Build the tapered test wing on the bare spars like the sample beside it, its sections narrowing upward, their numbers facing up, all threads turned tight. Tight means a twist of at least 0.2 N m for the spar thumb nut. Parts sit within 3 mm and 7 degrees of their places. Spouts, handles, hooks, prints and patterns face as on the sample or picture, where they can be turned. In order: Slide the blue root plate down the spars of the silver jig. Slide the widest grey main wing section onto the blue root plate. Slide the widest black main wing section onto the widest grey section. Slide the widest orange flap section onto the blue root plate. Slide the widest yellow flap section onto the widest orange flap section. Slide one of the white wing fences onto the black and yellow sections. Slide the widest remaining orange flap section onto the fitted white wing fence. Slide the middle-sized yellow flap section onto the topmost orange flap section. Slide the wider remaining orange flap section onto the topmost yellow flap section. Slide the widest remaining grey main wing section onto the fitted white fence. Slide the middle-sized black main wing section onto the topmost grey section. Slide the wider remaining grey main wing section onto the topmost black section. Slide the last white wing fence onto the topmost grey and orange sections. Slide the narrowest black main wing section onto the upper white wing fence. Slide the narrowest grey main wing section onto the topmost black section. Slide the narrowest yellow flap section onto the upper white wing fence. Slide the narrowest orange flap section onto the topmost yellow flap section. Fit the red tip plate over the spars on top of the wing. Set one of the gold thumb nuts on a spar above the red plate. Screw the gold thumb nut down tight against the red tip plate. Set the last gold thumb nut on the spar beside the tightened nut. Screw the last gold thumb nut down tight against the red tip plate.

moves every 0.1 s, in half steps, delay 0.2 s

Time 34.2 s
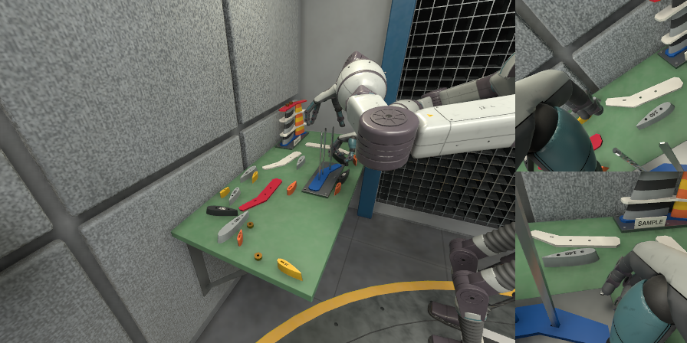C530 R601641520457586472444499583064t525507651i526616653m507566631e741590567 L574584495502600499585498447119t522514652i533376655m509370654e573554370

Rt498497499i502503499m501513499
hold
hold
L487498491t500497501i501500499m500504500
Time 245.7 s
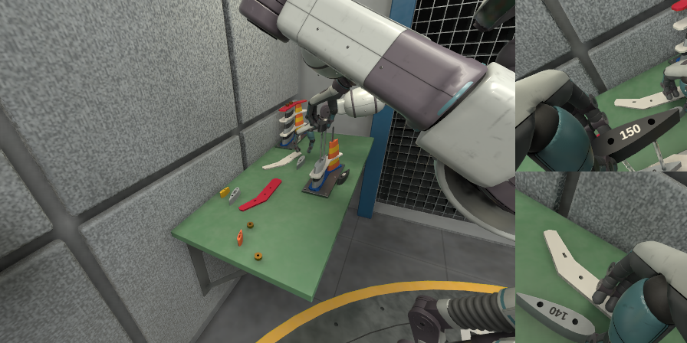C530 R560638548495599489411500546041t521528654i534589655m509589655e688556502 L566581481506599511586500449023t523466653i534422655m509423654e515484380

L500510500
L502510500
L500510500
L500512500e503500503
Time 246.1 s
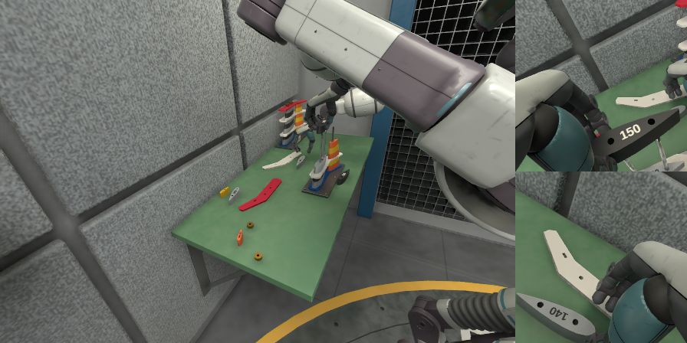C530 R560638548495599489411500546041t521528654i534589655m509589655e688556502 L565583481506599511587500450023t523466653i534422655m509423654e515485381

L500512500
L500510500
L500510500
L500510500t504464487m498516493
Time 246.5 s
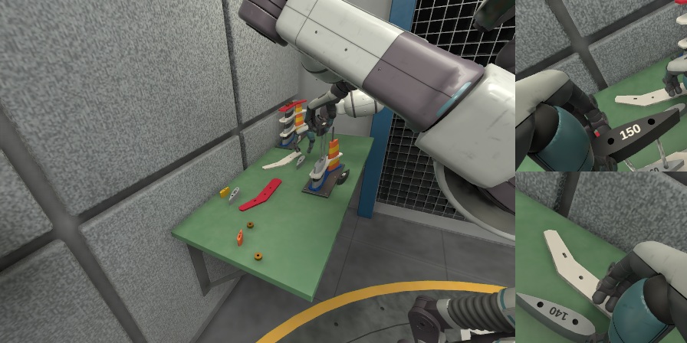C530 R560638548495599489411500546041t521528654i534589655m509589655e688556502 L565586481506599511587500450023t523466653i534422655m509423654e515486381

L500512500
L500512500
L500512500
L500510500
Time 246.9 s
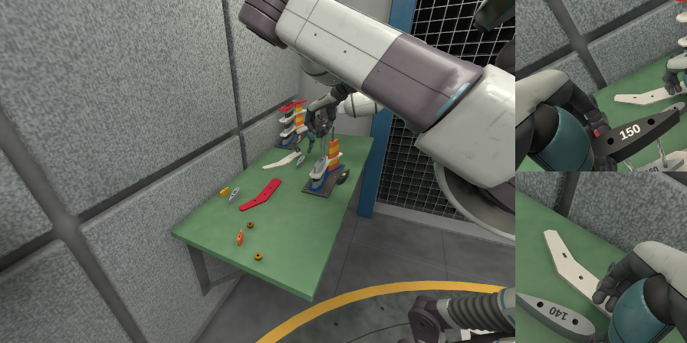C530 R560638548495599489411500546041t521528654i534589655m509589655e688556502 L565588481506599511587500450023t522466653i534422655m508423654e515487382

L500510500
hold
L500504500
hold
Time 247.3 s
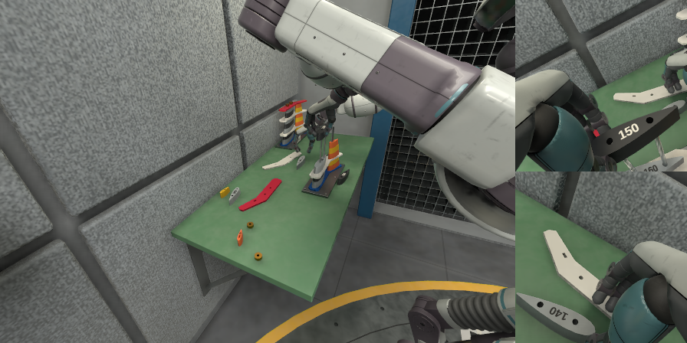C530 R560638548495599489411500546041t521528654i534589655m509589655e688556502 L565590481507599511587500450023t522466653i534422655m508423654e514489383

hold
L500508500
R500500500 L500522500e504508509
L500542500e504518515
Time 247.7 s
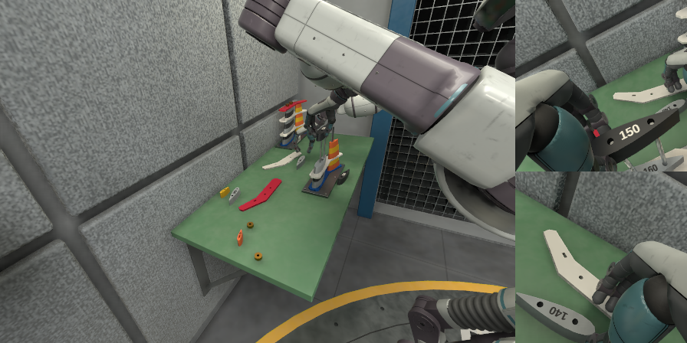C530 R560638548495599489411500546041t521528654i534589655m509589655e688556502 L565591481506599511587500450023t522466653i534422655m508423654e514489383

L500558500e501530520
L500566500e497538521
L498566500e487558520
L500566500t503465487m500516493e478576518
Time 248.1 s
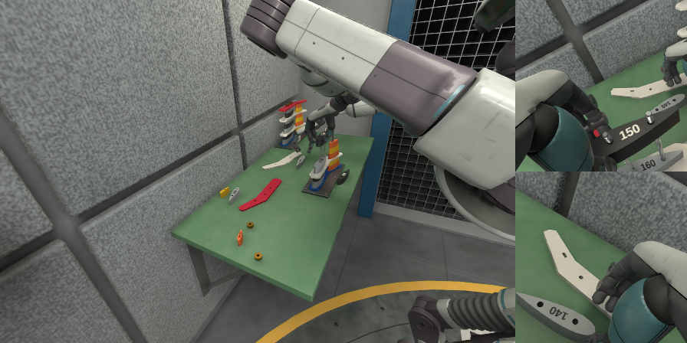C530 R560638548495599489411500546041t521528654i534589655m509589655e688556502 L565599481506599511587500450023t522466653i534422655m508423654e515493386

L498566499e484568517
L498556500e491548513
L500544500e488548509
L500532500e484550502
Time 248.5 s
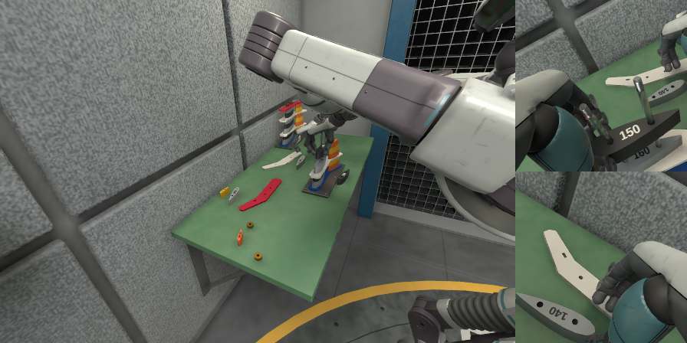C530 R560638548495599489411500546041t521528654i534589655m509589655e688556502 L565613481507599511587500450023t522466653i534422655m509423654e512506390

L500524498e485542500
L500512500e494524501
L500508500t503473491i498515495m499512495
L500502500t501490498i499505499m500504499
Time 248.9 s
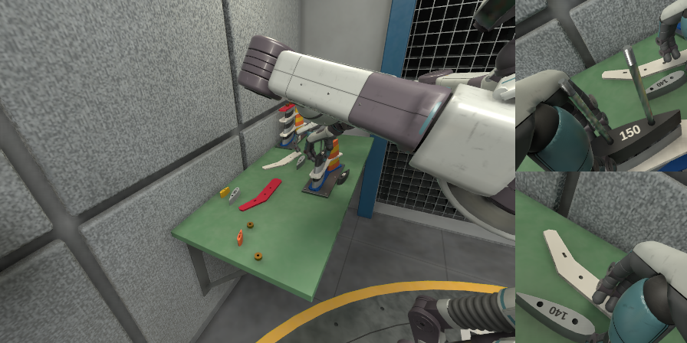C530 R560638548494599489411500546041t521528654i534589655m509589655e688556502 L565621481506599511587500450023t522466653i534422655m509423654e509516391

Lt500501500i500499500m500499500
hold
Li500499500m500499500
Lt500500499m500499500
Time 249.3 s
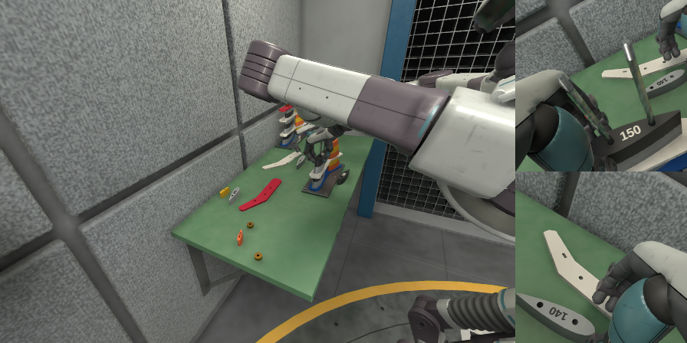C530 R560638548494599489411500546041t521528654i534589655m509589655e688556502 L565622481506599511587500450025t522467653i534421655m509422654e509517391

Lt500502500i500497500m500497500
Lt500505500i500493500m500492500
Lm500492500
Lt500502500i500496500m500495500
Lt500499500
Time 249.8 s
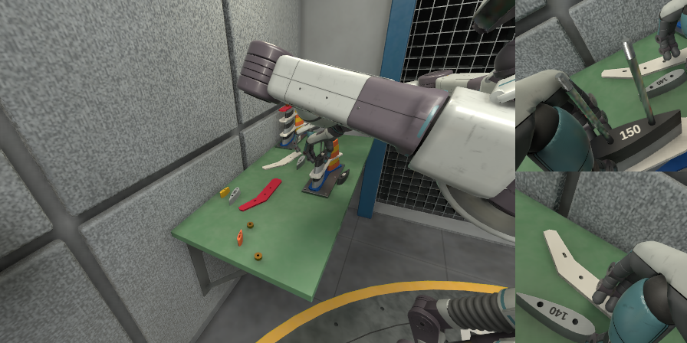C530 R560638548495599489411500546041t521528654i534589655m509589655e688557502 L565622481507599511587500450032t522470653i534417655m509418654e509517391

Lt500498500
Li500501500
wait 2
R500502498493500504500 L497488495
R500502498487500507500 L493474487
R500500498484500508500 L481454474
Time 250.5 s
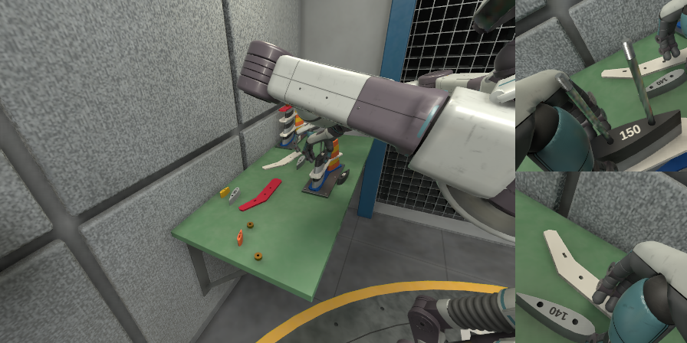C530 R560638548495599489411500546041t521528654i534589655m509589655e688556502 L565622481507599511587500450037t522471653i534414655m509413654e509517391

R498498499484500508500 L468444457e470454448
R499500496487500505500 L445456440e457456429
R500500498493500504500 L430480429e448476418
L420496423e441490408
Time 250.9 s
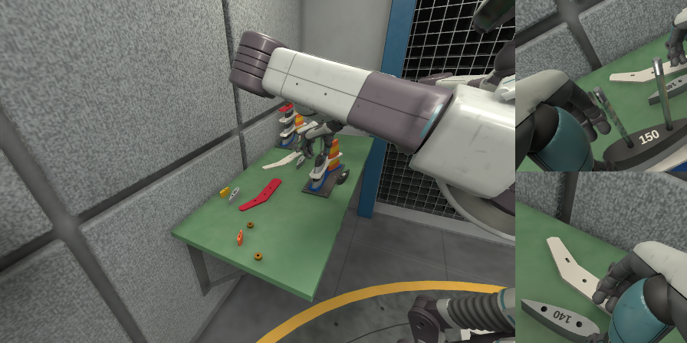C530 R560638548489597479411500546041t521528654i534589655m509589655e688559502 L561613475506599511587500450037t522471653i534414655m509413654e504511384

L418498424e444494403
R498498500 L419496426e449492399
L422500423e455494398
L422498423e460496395
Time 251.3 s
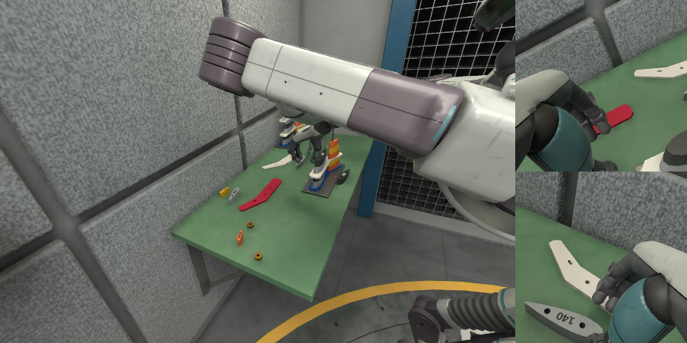C530 R559638547487596475411500545041t521528654i534589655m509589655e688560502 L545610459506599512587500450037t522471653i534414655m509413654e492507364

L423500427e464500394
L436498442e475498411
L456500458
L475498475
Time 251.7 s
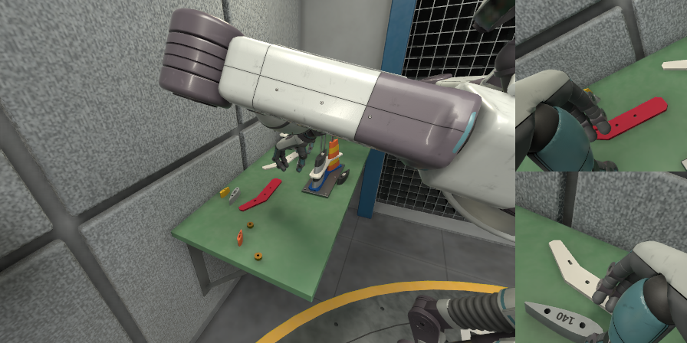C530 R559638547487596475411500546041t521528654i534589655m509589655e688560502 L528610443507599512587500450037t522471653i534414655m509413654e483506341

L487500489
L495500497
hold
hold
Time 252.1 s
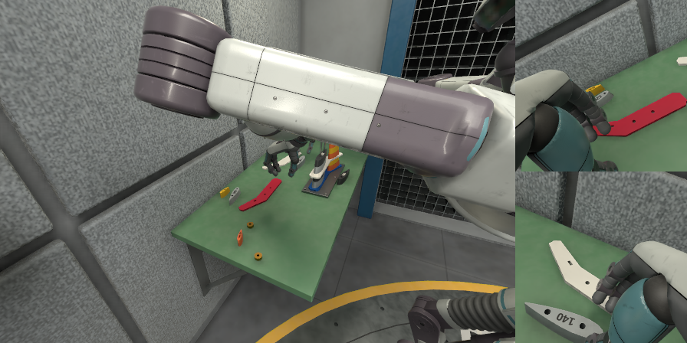C530 R559638547487596476411500546041t521528654i534589655m509589655e688560502 L521610437507599511587500450037t522471653i534414655m509413654e480507331

R494508493
R491520490500498500500
R493538489
R495548495
